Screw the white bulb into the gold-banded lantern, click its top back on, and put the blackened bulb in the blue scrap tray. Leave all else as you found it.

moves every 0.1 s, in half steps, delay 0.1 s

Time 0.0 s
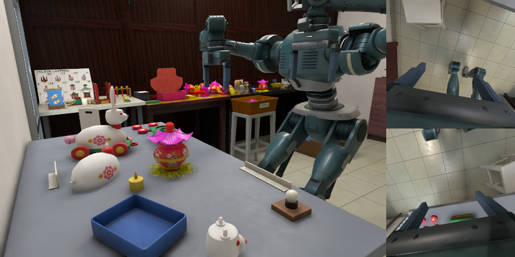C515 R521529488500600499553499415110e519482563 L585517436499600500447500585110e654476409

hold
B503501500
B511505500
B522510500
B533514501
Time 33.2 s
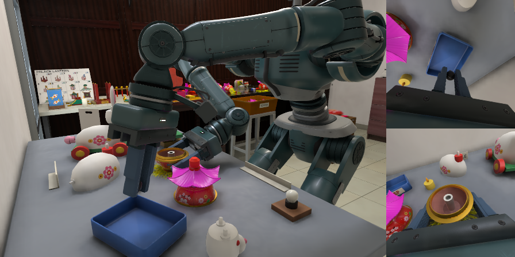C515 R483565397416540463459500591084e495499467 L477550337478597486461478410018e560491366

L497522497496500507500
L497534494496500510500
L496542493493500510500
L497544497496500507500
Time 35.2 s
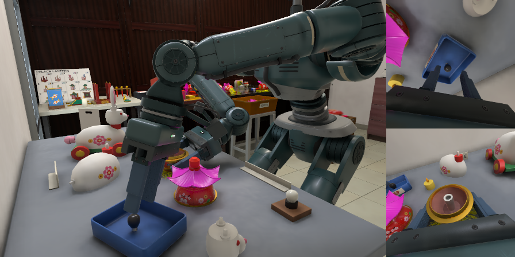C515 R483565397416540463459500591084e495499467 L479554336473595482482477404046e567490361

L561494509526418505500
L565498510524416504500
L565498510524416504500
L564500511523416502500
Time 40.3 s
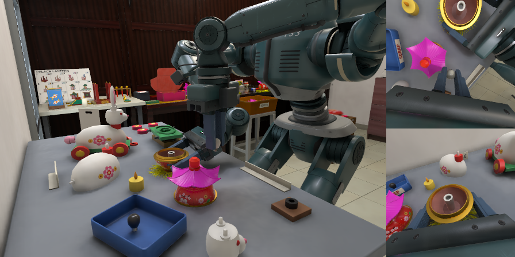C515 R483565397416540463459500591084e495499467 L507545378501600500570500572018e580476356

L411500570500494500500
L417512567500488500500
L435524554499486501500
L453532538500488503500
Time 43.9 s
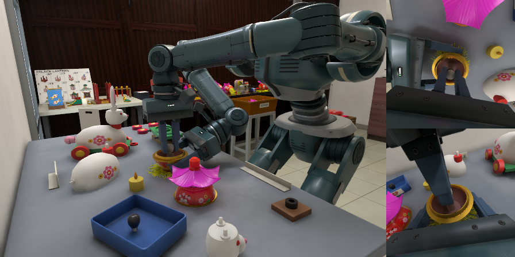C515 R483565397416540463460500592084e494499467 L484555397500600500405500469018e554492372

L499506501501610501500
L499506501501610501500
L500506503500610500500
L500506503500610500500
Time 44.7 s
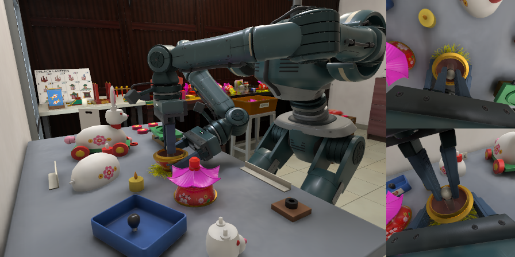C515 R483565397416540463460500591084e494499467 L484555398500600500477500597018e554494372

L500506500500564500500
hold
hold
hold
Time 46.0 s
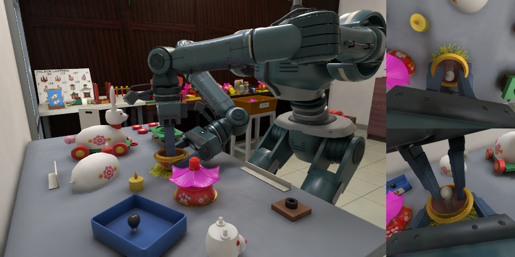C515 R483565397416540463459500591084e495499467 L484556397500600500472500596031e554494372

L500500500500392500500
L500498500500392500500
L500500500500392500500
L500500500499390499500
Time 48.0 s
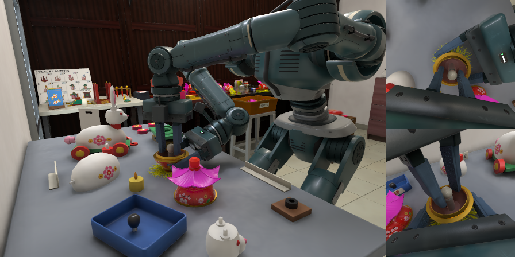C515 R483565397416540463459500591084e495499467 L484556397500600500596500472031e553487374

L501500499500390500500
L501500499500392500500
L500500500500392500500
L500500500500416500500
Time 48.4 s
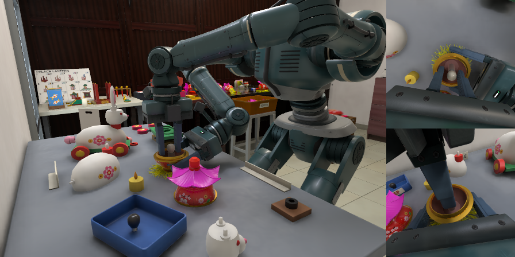C515 R483565397416540463459500591084e495499467 L484556397500600500586500552031e553485374

L500500500500458500500
hold
hold
L501500501500502500492
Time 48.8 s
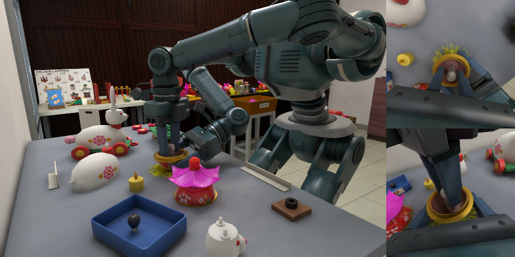C515 R483565397416540463459500591084e495499467 L484556397500600500560500580031e553484375

hold
hold
L499500499500500500492
hold
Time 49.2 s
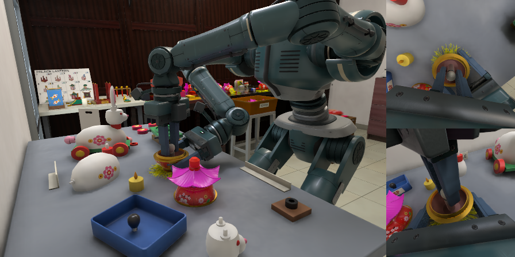C515 R483565397416540463459500591084e495499467 L484556398500600500560500580023e553484375

L499500499500500500492
hold
hold
L499500499500524500500
L499500499500568500500
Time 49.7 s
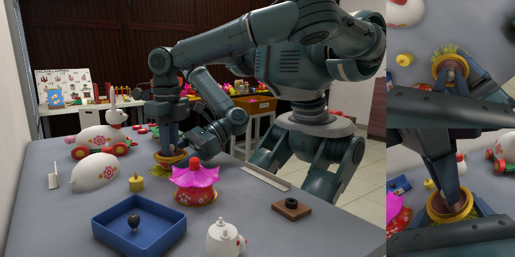C515 R483565397416540463459500591084e495499467 L484556398500600500560500580018e553485375

L499500499500600500500
L499500499500608500500
L499500499500608500500
L498500496501610501500
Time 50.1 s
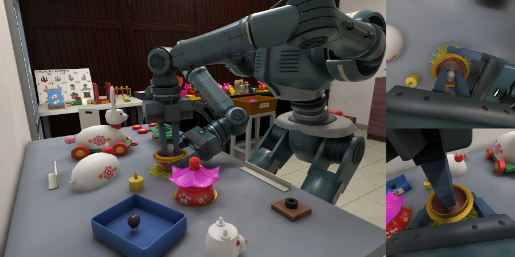C515 R483565397416540463459500591084e494499467 L484556398501600500596499528018e553487374

L497500497501610501500
L497500497500610503500
L497500497500610503500e501500499
L497500497499610501500
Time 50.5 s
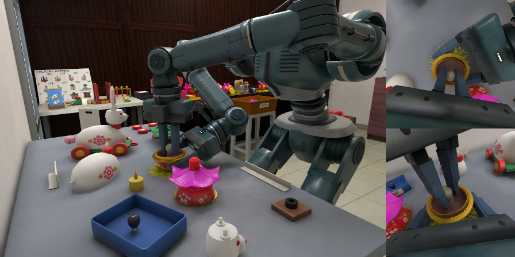C515 R483565397416540463460500591084e494499467 L484556398500600500586500448018e553489373

L496500499499610501500
L496500499501612501500
L496500499501610501500
L496500499501610501500
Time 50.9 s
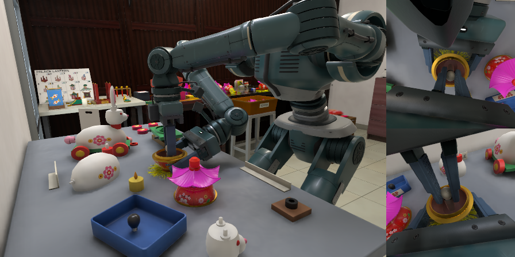C515 R482565397416540463460500592084e494499468 L484556398501600500519500402018e553490373

L496500502501610501500
L496500502501610501500
L496500502501610501500
L496498502501610501500
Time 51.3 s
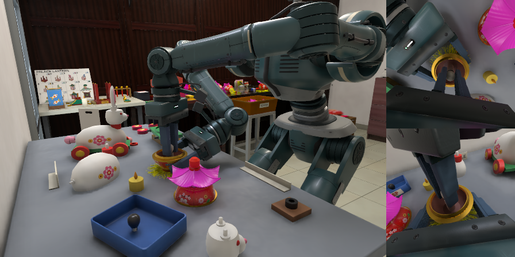C515 R482565397416540463460500592084e494499468 L484557397501600500441500419018e554492373

L497498503501610501500
L497500503501610501500
L497500503501610501500e500500500
L497500503501610501500
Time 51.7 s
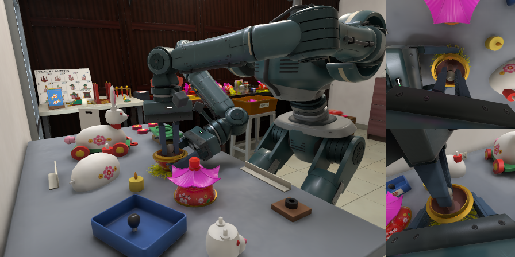C515 R483565397416540463460500592084e494499468 L484557397501600499401500488018e554493373

L497498503501612501500
L499500504503612500500
L499500504503610500500
L500500503501610501500
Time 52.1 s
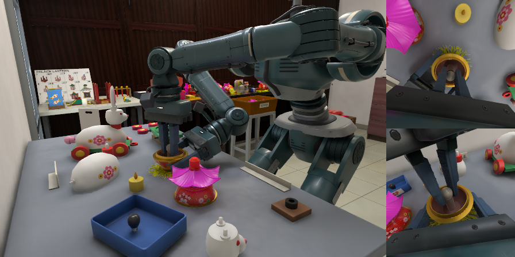C515 R483565397416540463460500592084e494499467 L484557397500600500418500558018e554494372

L499498501501612501500
L499498501500610500500
L499500501500584500500
L499500501500540500500
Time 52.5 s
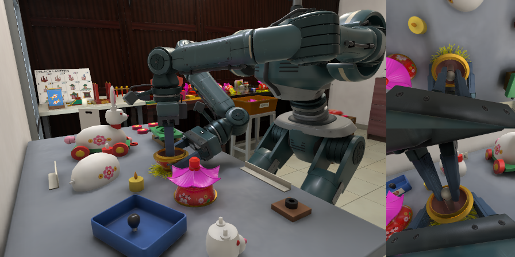C515 R483565397416540463459500591084e495499467 L484557397500600500498500600018e554495372

hold
hold
L500498500500500500513
hold
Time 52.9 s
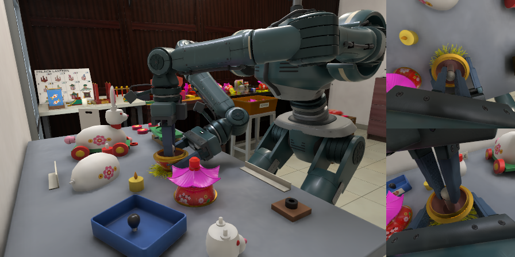C515 R483565397416540463459500591084e494499467 L484557397500600500516500599018e554495372

hold
hold
L500502500500492500500
L500502500500456500500
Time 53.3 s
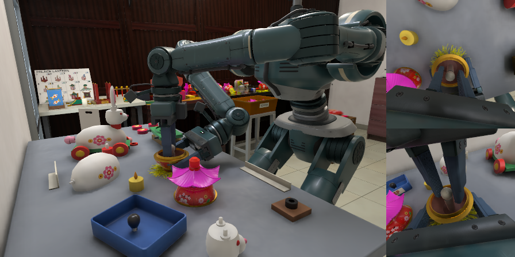C515 R483565397416540463459500591084e495499467 L484556397500600500516500599031e554495372

L500500500500416500500
L500500500500398500500e499490501
L500500500500394500500
L500500500500396500500
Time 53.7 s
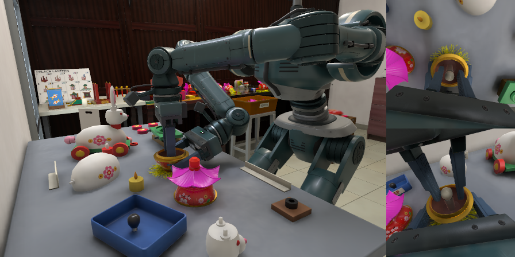C515 R483565397416540463459500591084e495499467 L484557397500600500464500593031e554494372

L500500500500394500500
L500500500500394500500
L500500500500394500500
L500500500500396500500
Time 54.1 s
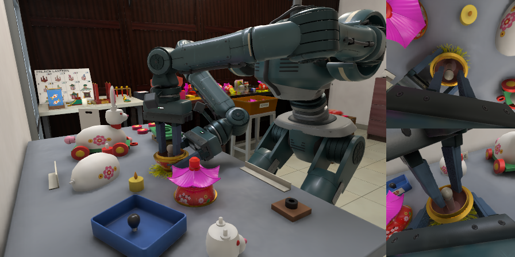C515 R483565397416540463459500591084e495499467 L484557398500600500408500539031e554493372

L500500500500396500500
L500500500499396499500
L500500500499396499500e500488503
L500500500500396500500
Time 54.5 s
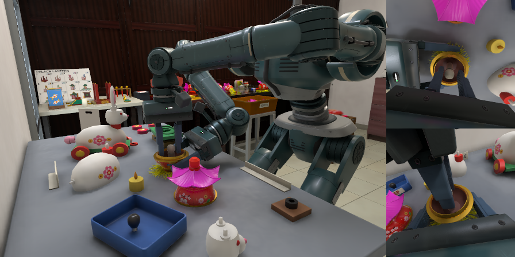C515 R483565397416540463459500591084e495499467 L484557398500600500408500461031e554493373

L500500500500402500500
L500500500500438500500
hold
hold
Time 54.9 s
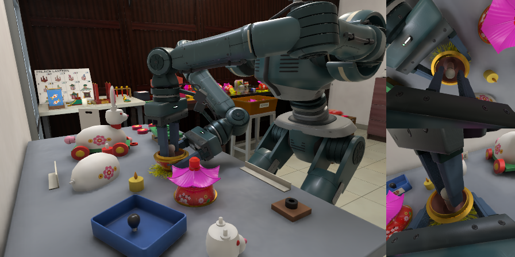C515 R483565397416540463459500591084e495499467 L484557398500600500451500413031e554491373

L501500499500500500492
hold
hold
L500500500500502500492
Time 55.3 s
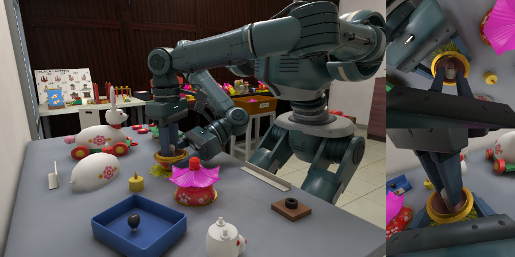C515 R483565397416540463459500591084e495499467 L484557397500600500452500412023e554491373

hold
L499500499500500500492
hold
hold
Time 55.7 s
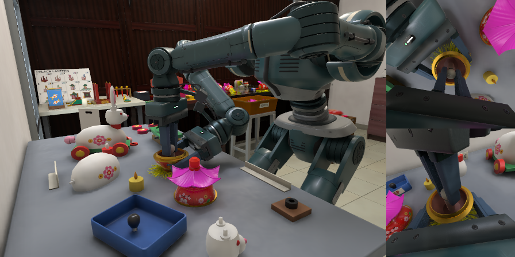C515 R483565397416540463459500591084e495499467 L484557398500600501452501412018e554491373

L500500500499506501500
L500500500499544501500
L499500499500584500500
L499500499500602500500
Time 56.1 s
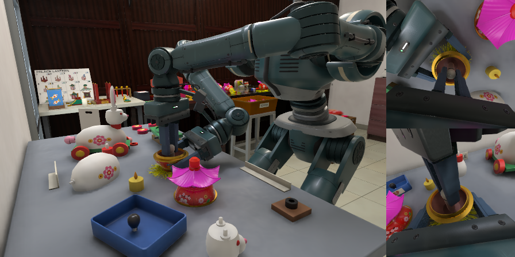C515 R483565397416540463459500591084e495499467 L484557398500600500440500420018e554491373

L499500499500604500500
L500500497500606500500
L498500496499610501500
L497500497500608503500
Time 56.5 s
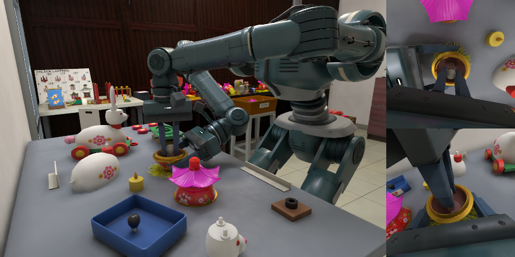C515 R483565397416540464461500592084e495499467 L484557398501600500400501494019e554493373

L499500499501608501500
L499500499500610500500
L497500500500610500500
L497500503501608501500
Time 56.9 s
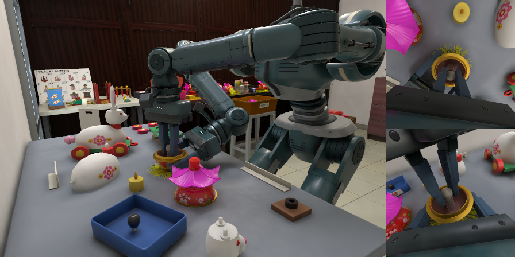C515 R483565397416540464461500592084e495499467 L484557397500600500426500568019e554494372

L499500501501608501500e500496500
L499500501500610500500
L500500503500602500500
L501500501500564500500
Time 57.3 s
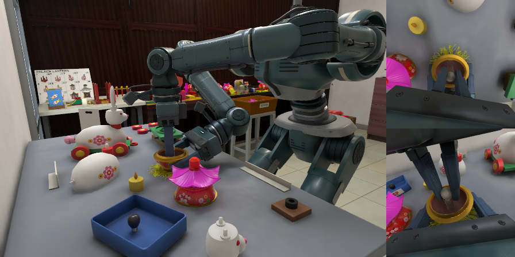C515 R483565397416540464461500592084e495499467 L484557397500600500496500600019e554494372

L500500500500526500500
L500500500
hold
L500500500500502500522
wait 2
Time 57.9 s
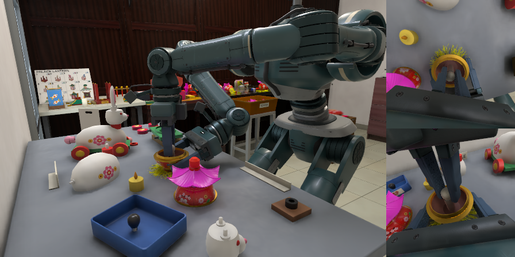C515 R483565397416540464460500592084e495499467 L484557398500600500514500599018e554494372

hold
hold
hold
hold
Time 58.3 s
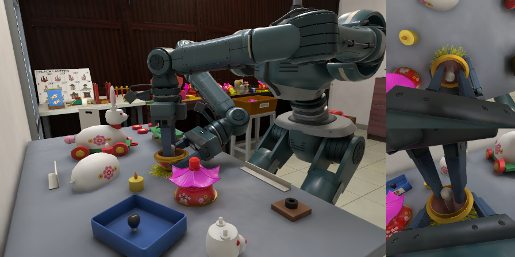C515 R483565397416540463459500591084e495499467 L484557398500600500515500599033e554494372

hold
L500498500
L501490499
L503480494500496500511
L509462479500484500500
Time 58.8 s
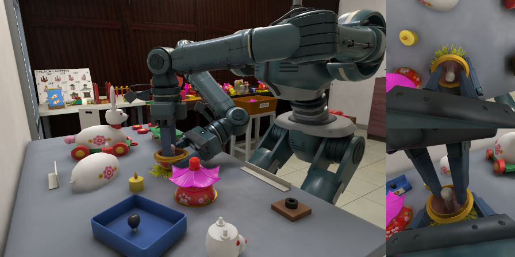C515 R483565397416539463459500591084e495498467 L484556397500600500515500599039e554494372

L519450457500472500500
L532452426499464501500
L544464404500462500500
L549472397500474500500
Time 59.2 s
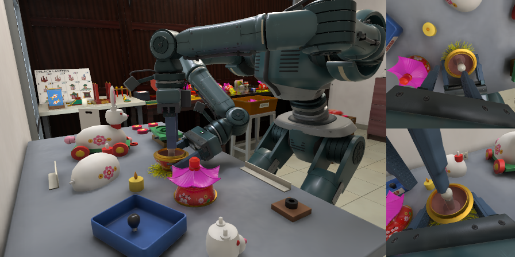C515 R483565397416540463459500591084e495499467 L488547388500600500497500600050e560490367

L544480401500486500500
L534486424
L522494451499496499500
L511498477
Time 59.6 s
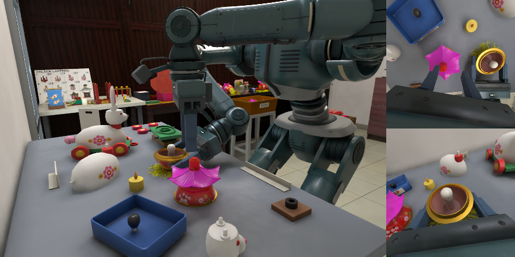C515 R483565397416540463459500591084e495499467 L497542368499600500483500599050e572488358

hold
hold
hold
L500508500
L500518500
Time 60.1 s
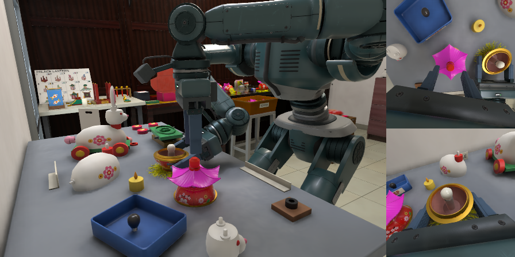C515 R483565397416540463459500591084e495499467 L499542365500600500482500598050e573488357

L501526501
L501530501
L500528500
L500524500503500500460
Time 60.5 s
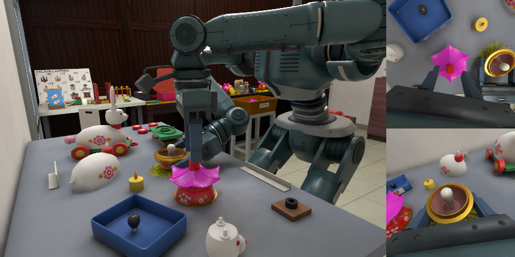C515 R483565397416540463459500591084e495499467 L499547365500600499482501598050e573490357

L500518500501500501460
L500512500500500500460
L500506500499500499464
hold
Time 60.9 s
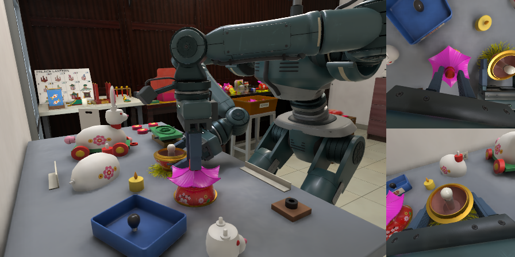C515 R483565397416540463459500591084e495499467 L499551365500600500482500598032e573492357

L500500500500500500500
hold
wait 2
L500492500
L499480504500502500500
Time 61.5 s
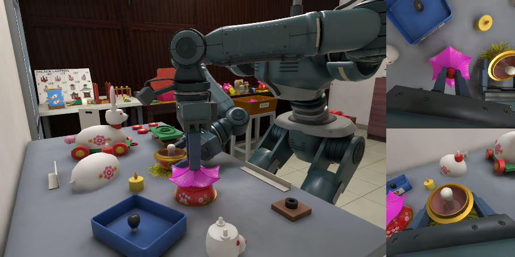C515 R483565397416540463459500591084e495499467 L499551365500600500482500598020e573492357

L493460519
L484444534500504500500
L472434556500504500500e464462526
L461436573500506500500
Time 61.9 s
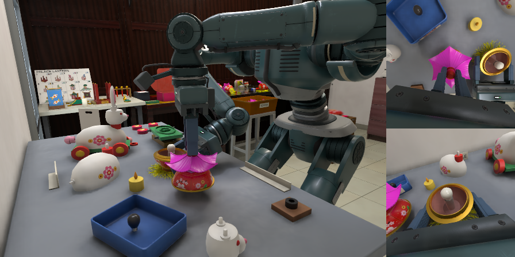C515 R483565397416540463459500591084e495499467 L497543369500600500484500599020e571489358

L452446587500516500500
L451460592500524500500
L459480583500530500500
L472496567500530500500
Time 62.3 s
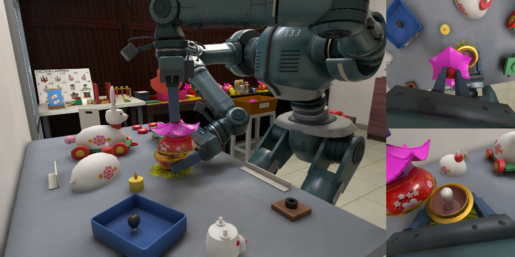C515 R483565397416540463459500591084e495499467 L488532387500600500495500600020e560482368

L485508541501522501500
L495512520501512501500
L499508507
hold
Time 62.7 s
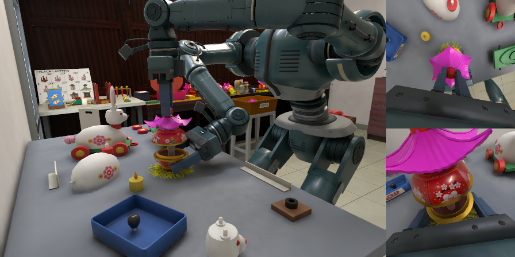C515 R483565397416540463459500591084e495499467 L484532397500600500512500599020e555483373

hold
hold
R500500500500500500526
hold
hold
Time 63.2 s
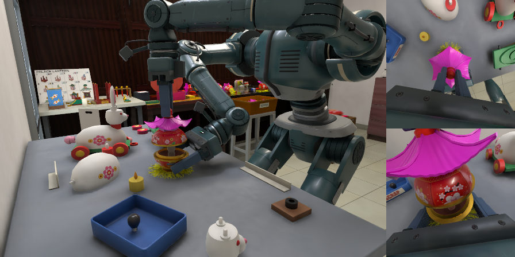C515 R483565397416540463459500591085e495499467 L484533398500600500512500599020e554483373

hold
hold
hold
R504496501
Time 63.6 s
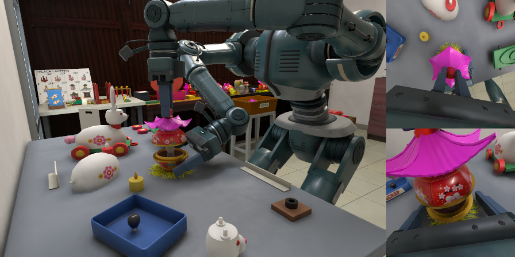C515 R483565397416540463459500591110e495499467 L484533398500600500512500599020e554483373

R511490505
R523480511 L500504500
R534472516 L501510499
R544464520e504474496 L503518500
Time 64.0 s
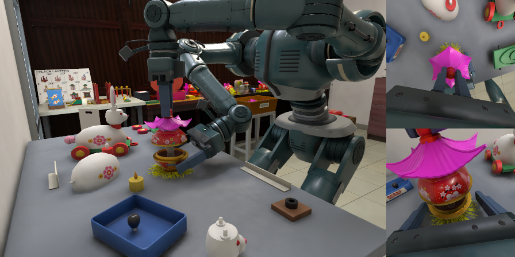C515 R486563398416540463459500591110e494497467 L484533398500600500512500599020e554483373

R553458523e508470494 L503524500
R551460521 L503528500
R541470517 L503526500
R523478511 L500518500
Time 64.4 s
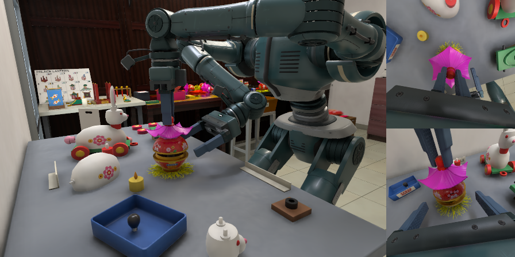C515 R497555403416540462459500591110e496492466 L484538397500600500512500599020e555486373

R510492504 L500520500e503502497
R501500501 L500520500
L501520499
L501528499
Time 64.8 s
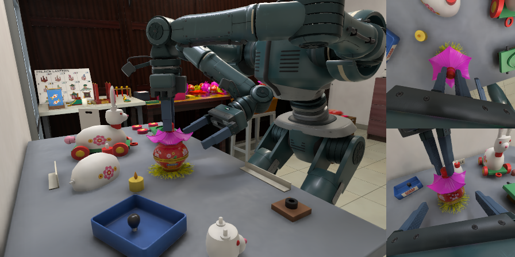C515 R500551404416540463459500591110e496490466 L484541397500600500512500599020e555487372

L501536499
L501542499
L501546499
R497502497 L501548499
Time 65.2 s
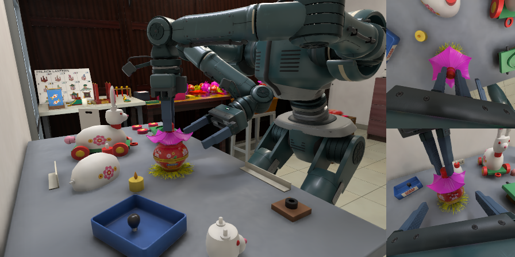C515 R500551404416539463459500591110e496490466 L484541397499600500512500599020e555487372

hold
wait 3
R494504497
hold
hold
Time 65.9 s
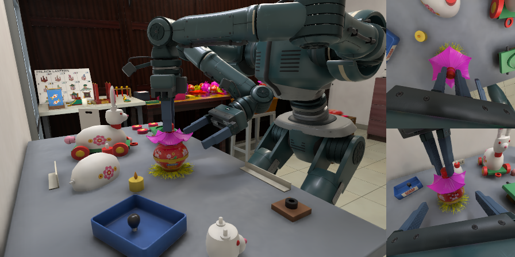C515 R500552404416539463459500591110e496490466 L484541397499600500512500599020e555487372

R497502497
hold
L503544500
L501540499
L501532499
L501518499
L501506499
L501498499
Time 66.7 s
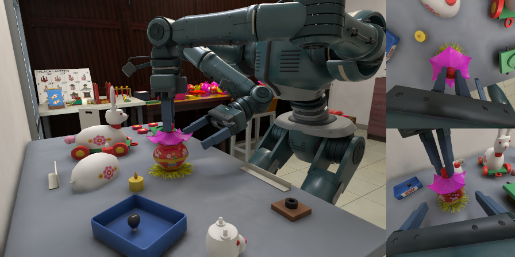C515 R500552404416540463459500591110e496491466 L484541397499600500512500599020e555487372

L503492500
L501492501
L500496500
hold
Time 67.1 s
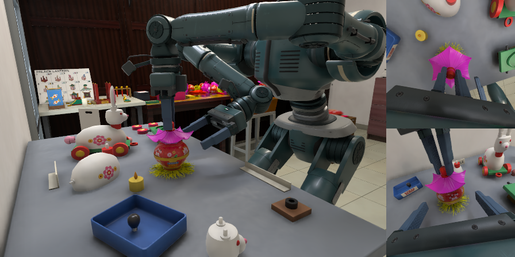C515 R500552404416540463459500591110e496490466 L484540397500600500512500599020e555487372

hold
L500502500
L500504500
L500506500
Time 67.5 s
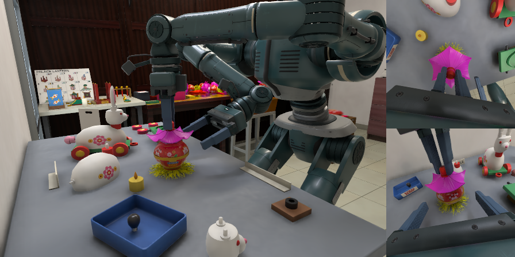C515 R499552404416540463459500591110e496490466 L484540397500600500512500599020e555487372

L500506500500500500519
hold
L500502500
hold
